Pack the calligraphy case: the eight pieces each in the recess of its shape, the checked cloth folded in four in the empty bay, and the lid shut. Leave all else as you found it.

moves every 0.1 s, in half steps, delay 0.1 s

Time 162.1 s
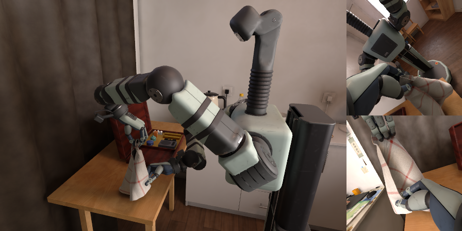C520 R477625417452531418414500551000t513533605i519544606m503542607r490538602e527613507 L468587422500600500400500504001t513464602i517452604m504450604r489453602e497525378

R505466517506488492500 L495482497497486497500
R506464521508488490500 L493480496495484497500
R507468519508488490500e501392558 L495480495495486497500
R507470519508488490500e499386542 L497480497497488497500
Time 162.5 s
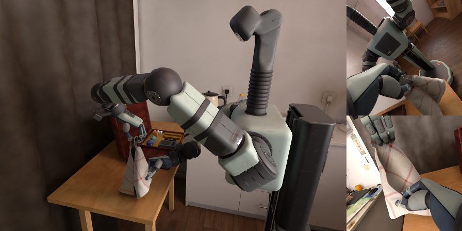C520 R478620420459536416411503545000t513533605i519543606m503542607r490538602e527600517 L467585422502600498400502496001t513464602i517452604m504450604r489453602e496526377

R508472521508490490500e500392529 L497482497498488499500
R507464525510486485500 L492478494495482497500
R505450534513480480500 L490468492493476496500
R505444542517478477500e536378519 L490464492492474494500
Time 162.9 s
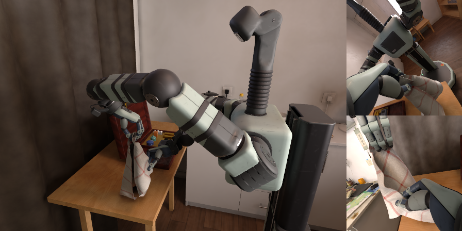C520 R479612424470543415407507536000t513533605i519543606m503542607r490538602e527576524 L465580421504600495401504485001t513464602i517452604m504450604r489453602e495527375

R510440543517478477500e546402519 L492464494490472494500
R513436542517478477500e550426517 L501466496490470494500
R519436538517476477500e545444513 L509470495490470494500
R523442533521480478500 L516474498492470492500
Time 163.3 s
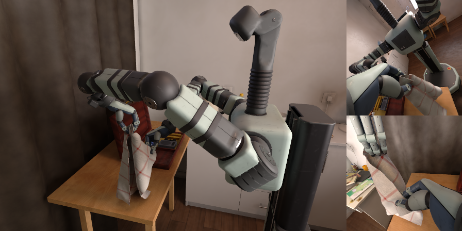C520 R481600434492556418404519522000t513533605i519543606m503542607r490538602e537554528 L464573420511599490407506464001t513464602i517452604m504450604r489453602e495527373

R526448528526486483500 L522482498492468492500
R529452523531488483500 L528486497490466492500
R531454523533490485500 L537488498490466492500
R533456522533490485500 L544492501490466494500
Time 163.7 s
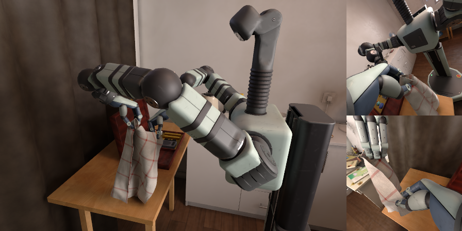C520 R486589441510570430406529516000t513533605i519543606m503542607r490538602e544541527 L468569420519597487419508442000t513464602i517452604m504450604r489453602e496525368

R537458523531490485500 L546494502490466494500
R537458523531490485500 L548494501492466492500
R537458523531490485500 L548494501492466492500
R537460521531490485500 L548494501490468492500
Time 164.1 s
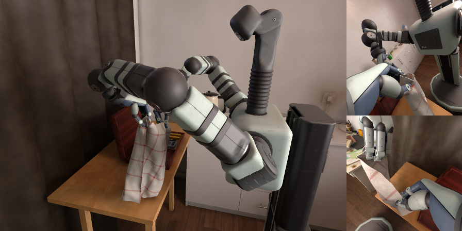C520 R494580448523583450408536517000t513533605i519543606m503542607r490538602e548529520 L478567420528595486437507422000t513464602i517452604m504450604r489453602e498524357

R537462523532490487500e525442448 L548494501490468492500e493524458
R537462523532490487500e536438441 L548496501490468492500
R537460523531492485500e538442434 L548494500490468492500
R532466518528492488500e529454440 L541494499492472494500
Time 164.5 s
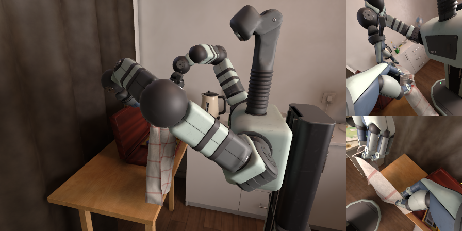C520 R502572454535590473411541520000t513533605i519544606m503542607r490538602e554517510 L488566421537592487459503409000t513464602i517452604m504450604r489453602e497528346

R523476515521494492500e522466453 L529496500495478495500
R513486511513496494500e514480469 L517498502497486497500
Rt501516495e504492484
Li500504499
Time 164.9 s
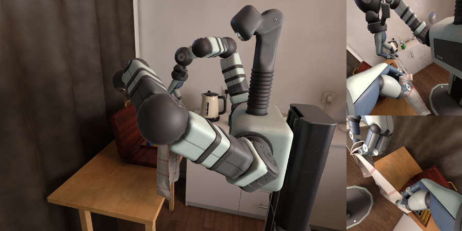C520 R507566457542590489413543522000t513534605i519544606m503542607r490538602e560509500 L495566420542590489475500403001t513464602i517451604m504451604r489453602e497533340

hold
Ri498491496m501492496 L504498501
Rt500516494
Ri498490496
